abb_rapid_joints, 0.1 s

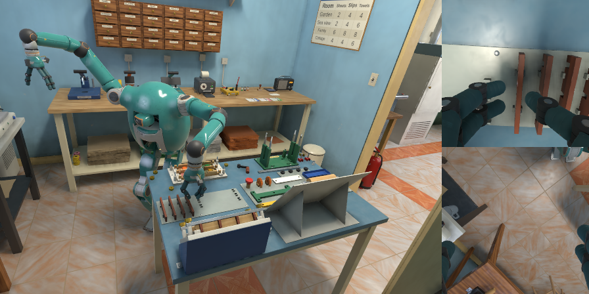R joints 29 144 -8 78 -38 100 85, 374 -482 407, 0 0 -100, 0 100 0, 126, tips 0 -75 146, 12 74 147, -12 74 147. L joints 102 77 -88 64 -76 81 -45, 586 458 91, 0 0 -100, 58 -81 0, 20, tips 0 19 145, 12 -19 147, -12 -18 146. Torso joints 420. Base. Camera 1459 733 805, -88 -17 -45, -24 97 9
T_ROB_R: MoveAbsJ [28.9,144.1,-7.8,78.3,-38.1,100.5,84.9], vmax, fine, tool0;
T_ROB_R: g_MoveTo 126.1;
T_ROB_R: Set_thumb [0.0,-74.9,145.6];
T_ROB_R: Set_index [11.5,73.6,146.7];
T_ROB_R: Set_middle [-11.5,73.6,146.7];
T_ROB_L: MoveAbsJ [102.4,76.9,-87.8,64.3,-75.8,80.5,-45.4], vmax, fine, tool0;
T_ROB_L: g_MoveTo 20.5;
T_ROB_L: Set_thumb [0.0,19.2,145.4];
T_ROB_L: Set_index [11.5,-18.6,146.7];
T_ROB_L: Set_middle [-11.5,-18.3,146.4];
Set_torso [419.6];
Set_base [0.0,0.0,0.0];

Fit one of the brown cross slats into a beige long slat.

T_ROB_R: MoveAbsJ [29.0,144.2,-7.8,78.5,-38.1,100.5,85.0], vmax, fine, tool0;
T_ROB_L: MoveAbsJ [102.4,76.9,-87.8,64.3,-75.7,80.5,-45.6], vmax, fine, tool0;
T_ROB_L: g_MoveTo 20.3;
T_ROB_L: Set_thumb [0.0,19.4,145.2];
T_ROB_L: Set_index [11.5,-18.7,146.6];
T_ROB_L: Set_middle [-11.5,-18.4,146.4];
Set_base [4.8,-9.6,0.0];
